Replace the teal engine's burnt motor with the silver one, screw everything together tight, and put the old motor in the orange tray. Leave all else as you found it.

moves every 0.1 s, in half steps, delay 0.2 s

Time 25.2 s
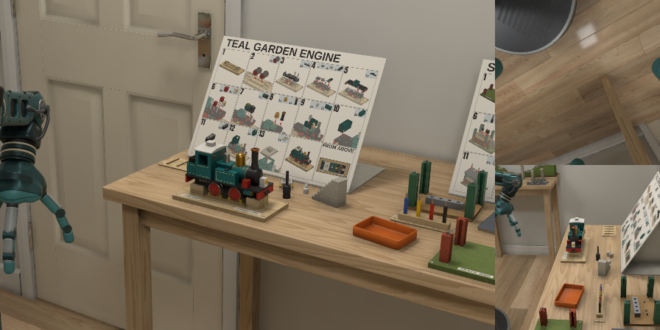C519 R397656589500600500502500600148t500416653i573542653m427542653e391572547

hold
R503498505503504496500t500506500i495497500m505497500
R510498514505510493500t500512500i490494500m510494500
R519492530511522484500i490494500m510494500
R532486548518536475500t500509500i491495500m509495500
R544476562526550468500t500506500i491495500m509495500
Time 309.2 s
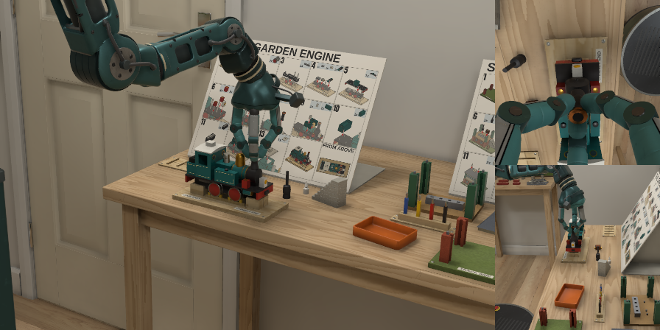C519 R501625633500600500405500470007t500488652i511506652m490506652e440568580

R500500500500602500500
R500500500500602500500
R500498500498602500500
R498498500500602500500
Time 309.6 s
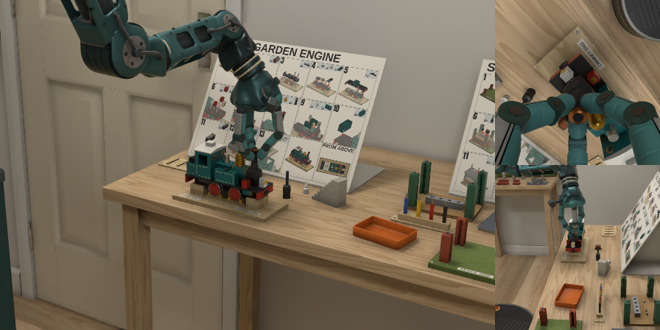C519 R501625633500600500408500539007t500488652i511506652m490506652e445563589

R498500500500602500500
R498500500500602500500
R498498500500602502500
R498498500500602502500
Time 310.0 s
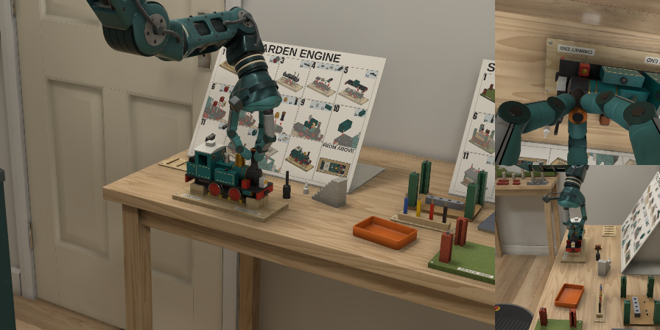C519 R501625633501600501457500590007t500488652i511506652m490506652e454555599

R500498502500602502500
R498498502500602500500
R498498500500602500500
R498498500502602500500
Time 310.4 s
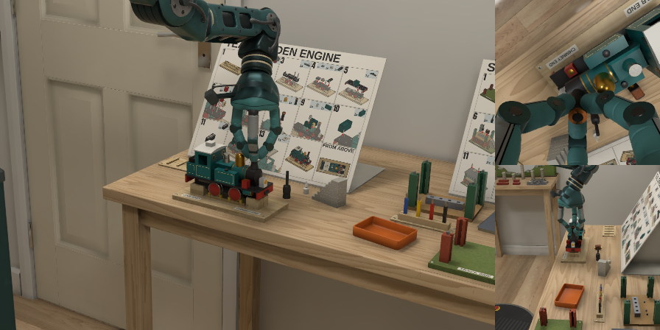C519 R501625633500600500528500596007t500488652i511506652m490506652e465543605

R498498500502600500500
R498500500502600500500
R498498500502602502500
R498498502502602502500
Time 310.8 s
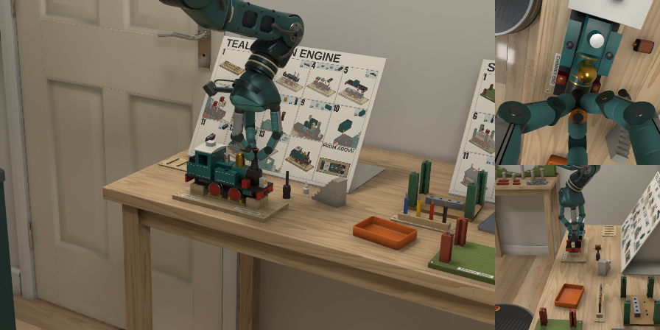C519 R501625633501600500584499554007t500489652i511506652m490506652e470542601

R500498502502602500500
R498500502502602500500
R498500500502602500500
R498498500500602500500
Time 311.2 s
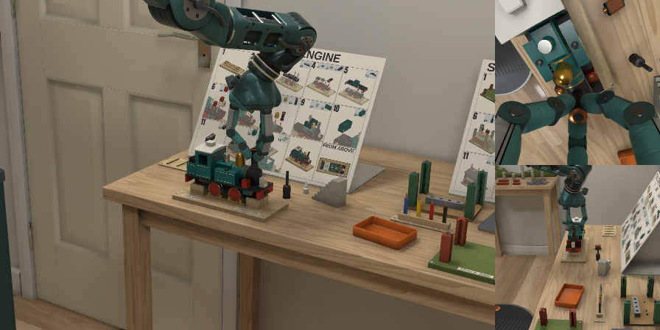C519 R501625633501600500599499485007t500489652i511506652m490506652e466552591

R498498500500602500500
R500498500500602500500
R500500500500602500500
R500500500500602500500
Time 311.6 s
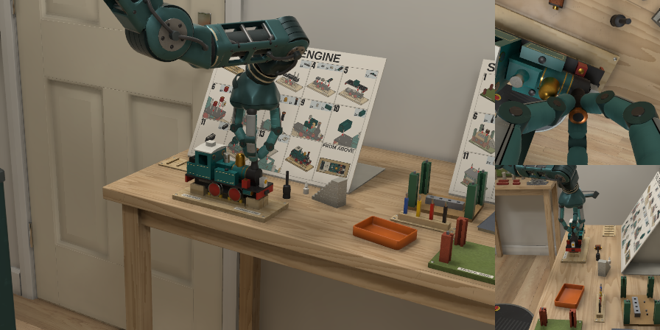C519 R501625633500600499564500423007t500489652i511506652m490506652e457561582

R500498500500602498500
R500498500498602498500
R500500500498602498500
R500500500498602498500
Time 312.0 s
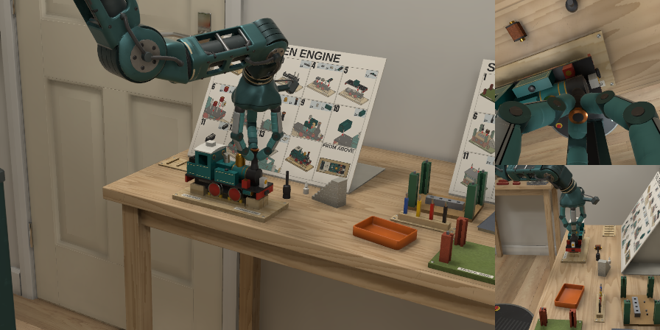C519 R501625633499600500497500400007t500489652i511506652m490506652e447567577

R500498500501576496500
R500498500501538496500
hold
hold
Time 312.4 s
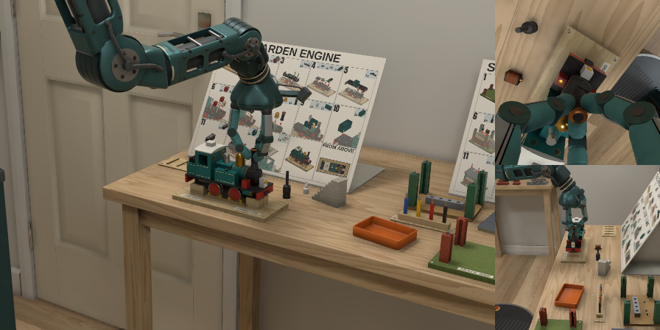C519 R501625633499600501441500419007t500489652i511506652m490506652e441569575

hold
R500498500
hold
R500496500
hold
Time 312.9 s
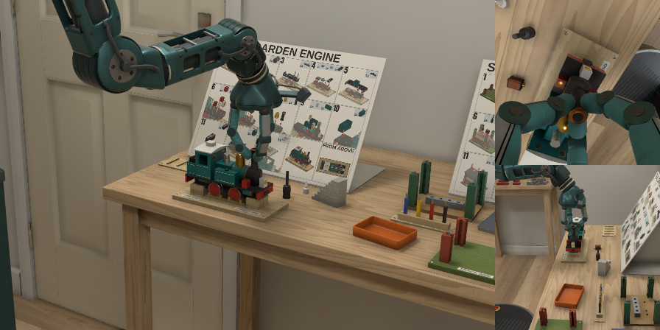C519 R501625633500600500440500420007t500489652i511506652m490506652e441569575

hold
Rt500511495i487492492m514492492
Rt500503499i496497498m504497498
Rt500499500i501500500m499500500
Rt500499500i501501500m499501500
Rt500498499i501501499m499501499
Rt500498499i501501499m498501499
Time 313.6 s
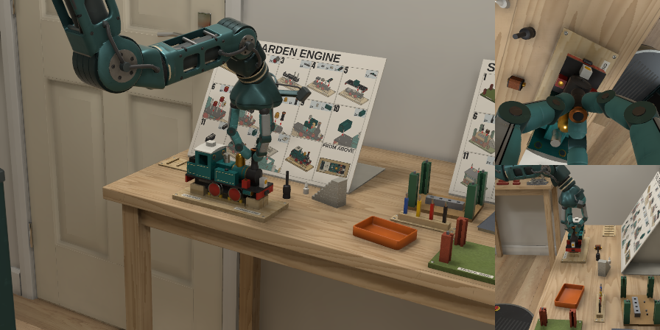C519 R501625633500600500440500420011t500487653i513507653m488507653e441569576

Rt500494499i505503499m495503499
Rt500494500i505503500m494503500
hold
Ri502501501
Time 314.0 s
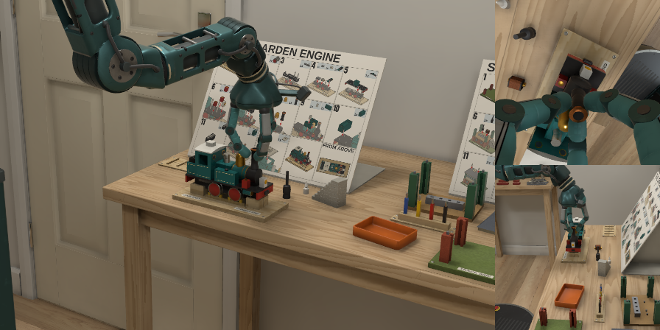C519 R501625633500600500440500420020t500482652i516509651m484509652e441569576

R500498500
R500486500
R500468500
R500450500
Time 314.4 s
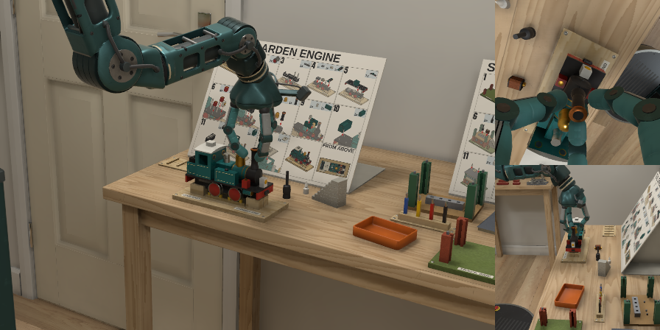C519 R501624633500600500440500420025t500480652i518511652m482510652e441569576

R500442500
R500450500
R500464500
R500482500
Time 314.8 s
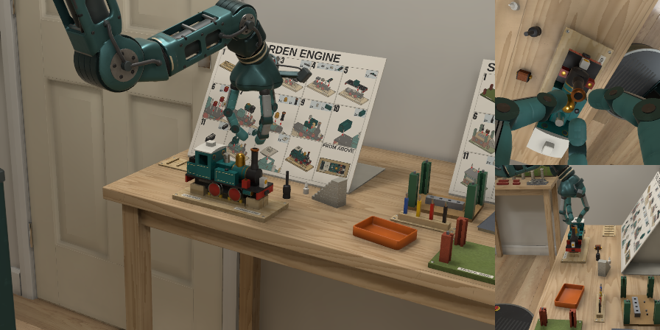C519 R501614633500600500440500420025t500480652i518510652m482510652e442569576

hold
hold
hold
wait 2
R500502500
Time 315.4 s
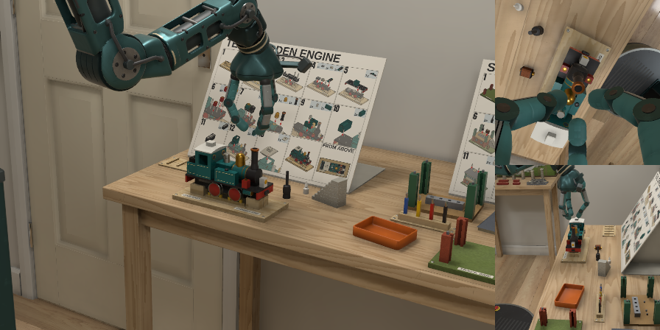C519 R501611633500600500440500420025t500480652i518510652m482510652e442568577

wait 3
Rt500495502i503502502m497502502
Rt500479506i518510505m483510505
Rt500460506i537521505m463521505
Rt500449500i548528499m452528499
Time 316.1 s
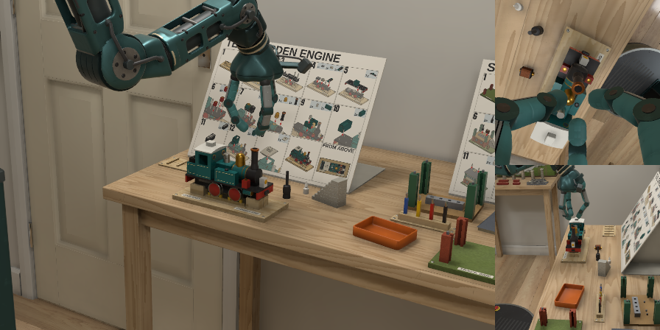C519 R501612633500600500440500420028t500477653i520511653m480511653e442568577

Rt500458495i540523495m460523495
Rt500472494m476514494
Rt500486496
hold
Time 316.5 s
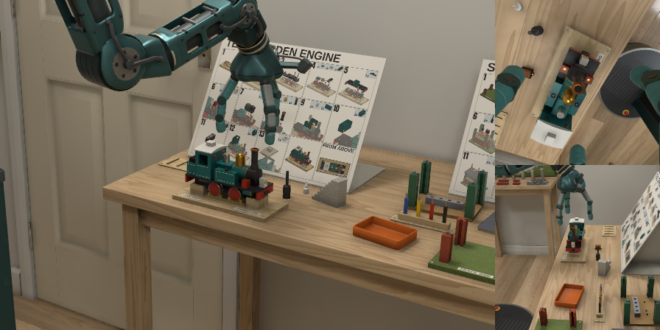C519 R501612633500600500440500420137t500424655i567539655m433538655e442568577

hold
Rt500501500
R501500504t500511500i497498500m504498500
R505504517t500514500i492495500m509495500
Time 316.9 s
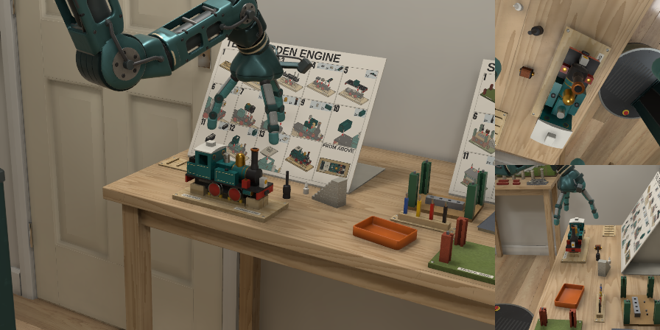C519 R501612633500600500440500420148t500414652i573542653m428542652e442568577

R512512535500498500500t500512500i490494500m510494500
R521522558500494500500t500508500i491495500m510494500
R521532577500492500500t500506500i491495500m510494500
R517542590500490500500i491495500m510494500
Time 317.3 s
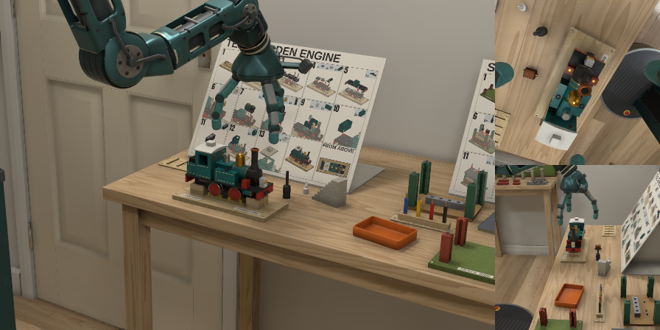C519 R503613638500600500441500419129t500428652i564537653m437536653e446566581

R505550590500486500500t500504500i491495500m510494500
R489556579502482500500t500506500i491495500m510494500
R475556561502482498500t500507500i491495500m510494500
R473544540502486498500t500508500i490494500m510494500
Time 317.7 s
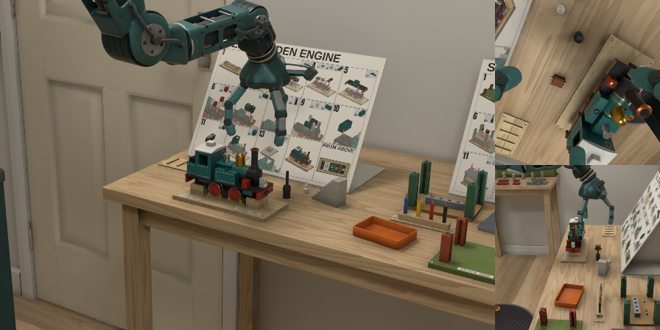C519 R505622656499600499448498415108t500434653i554531653m448530653e453558594

R480528523502492498500t500508500i490494500m510494498
R490512510t500508500i490494498m510494493
R497504504t500508500i490494493m510494489
Rt500508500i490494488m511494486
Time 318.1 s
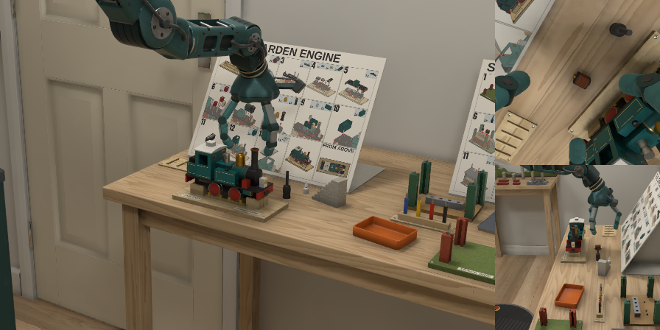C519 R501630663500600499455499411084t500444653i543525653m460523652e453556598

Rt500512495i489494486m510494490
Rt500512492i491495490m509495495
R500508500t500511488i492495494m503498498e500508500
R500524500t500512488i497499498m503498499e500524500
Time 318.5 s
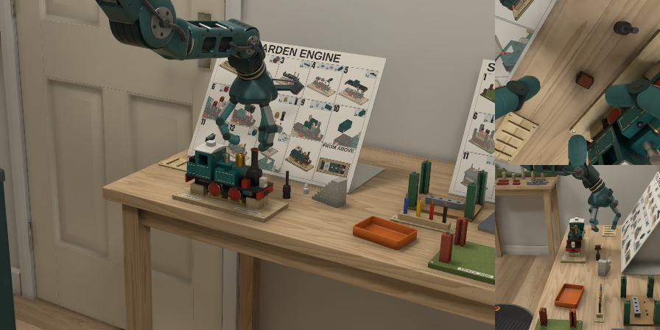C519 R501631663500600500455500411055t500456650i529517640m474515638e453556598

R500542500t500511491i497498499e502538500
R502552500t500509496e502542502
R502554500t500500503i497499499m502499499e504542503
R500548500t500497503i493496497m506496497e502544500
